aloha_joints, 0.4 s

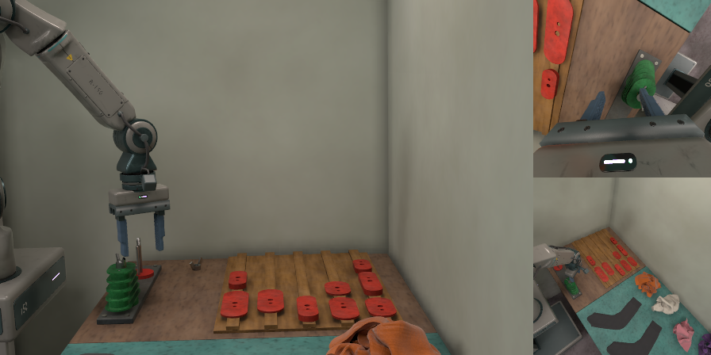R joints 55 19 67 137 -27 39 -87, 383 30 128, 0 1 -100, -87 -50 0, 62. Torso joints 497. Base. Camera 648 -1321 478, -1 99 -16, 100 0 -3
[0.961, 0.326, 1.170, 2.386, -0.479, 0.680, -1.518, 0.56, 0.497, 0.000, 0.000, 0.000]

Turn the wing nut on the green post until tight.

[1.059, 0.248, 1.241, 2.511, -0.419, 0.590, -1.564, 0.56, 0.497, 0.000, 0.000, 0.000]
